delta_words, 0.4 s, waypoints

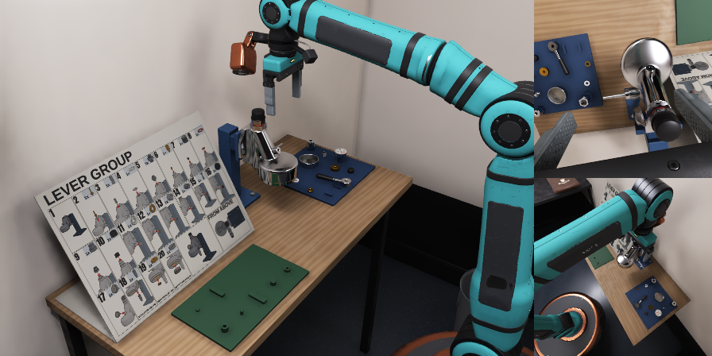R 38 581 1233, 2 100 -3, -54 -1 -84, 110. Base. Camera 906, 0 55 84, 100 1 0

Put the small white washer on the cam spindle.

R right 151 down 29 away 72 tipaway 1 cw 2 tipleft 1
